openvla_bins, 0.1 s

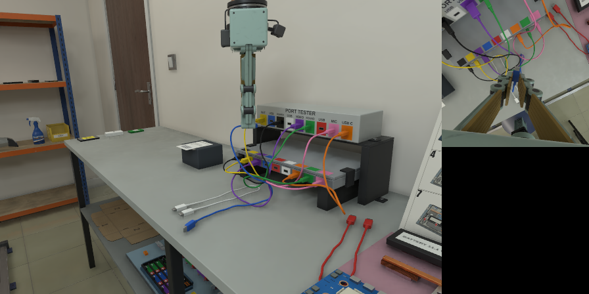R 67 -71 744, 3 97 24, -3 24 -97, 15. Camera 343, -4 -97 -25

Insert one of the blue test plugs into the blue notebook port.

135 124 142 127 95 120 0
